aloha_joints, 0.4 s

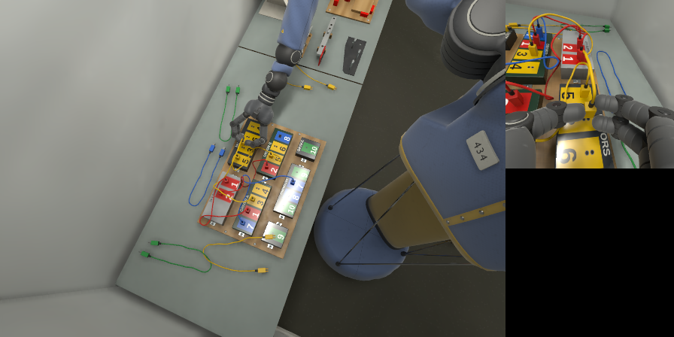R joints 66 90 -128 120 18 -5 141, 518 -479 947, 69 39 -62, 57 -81 13, 9, tips 0 -17 159, 15 14 160, -15 14 161. Torso joints 935. Base. Camera 607 -16 2005, -8 -31 -95, -92 38 -5
[1.157, 1.576, -2.227, 2.091, 0.312, -0.096, 2.467, 0.06, 0.000, -0.017, 0.159, 0.015, 0.014, 0.160, -0.015, 0.014, 0.161, 0.935, 0.000, 0.000, 0.000]

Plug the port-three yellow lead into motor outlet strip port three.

[1.158, 1.574, -2.225, 2.090, 0.309, -0.098, 2.468, 0.00, 0.000, -0.004, 0.151, 0.015, 0.004, 0.155, -0.015, 0.001, 0.153, 0.935, 0.000, 0.000, 0.001]
